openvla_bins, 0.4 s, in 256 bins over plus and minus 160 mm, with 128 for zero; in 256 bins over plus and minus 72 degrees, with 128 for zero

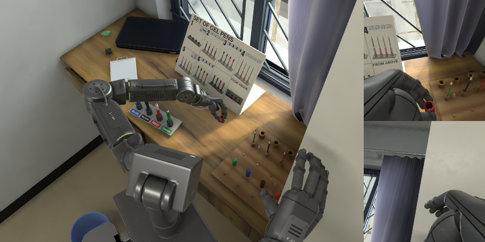R 166 89 563, 13 -50 85, 51 -70 -49, 81, tips 13 -10 103, 18 89 104, 3 90 105, -11 90 102, -24 88 86. L 150 -13 1312, 40 84 36, -64 54 -55, 11, tips 12 -27 105, 20 -51 105, 5 -52 105, -9 -34 54, -18 -33 49. Base. Camera 2165, -8 -57 -82

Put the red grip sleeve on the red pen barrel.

127 128 128 128 128 128 255 128 128 128 128 128 128 128 128 128 128 128 128 128 128 128 63 102 154 130 136 138 24 128 128 128 128 128 128 128 128 128 128 128 128 128 128 128 128 128 128
